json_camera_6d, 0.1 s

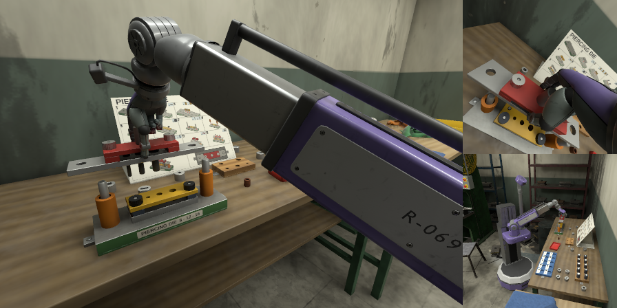R -199 -13 479, -4 96 29, -55 -26 79, 47, tips 16 16 122, 23 80 123, 5 77 122, -8 28 65, -16 31 57. Base. Camera 323, 0 -95 -33
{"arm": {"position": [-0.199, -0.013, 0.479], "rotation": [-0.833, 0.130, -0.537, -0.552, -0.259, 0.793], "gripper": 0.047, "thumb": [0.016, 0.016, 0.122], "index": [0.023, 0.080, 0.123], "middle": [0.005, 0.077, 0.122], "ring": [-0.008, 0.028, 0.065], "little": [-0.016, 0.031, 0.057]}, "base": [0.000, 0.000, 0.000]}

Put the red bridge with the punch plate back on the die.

{"arm": {"position": [-0.173, -0.023, 0.473], "rotation": [-0.833, 0.132, -0.537, -0.552, -0.256, 0.794], "gripper": 0.032, "thumb": [0.023, 0.072, 0.091], "index": [0.021, 0.052, 0.118], "middle": [0.005, 0.045, 0.109], "ring": [-0.008, 0.028, 0.063], "little": [-0.016, 0.031, 0.058]}, "base": [0.000, 0.000, 0.000]}
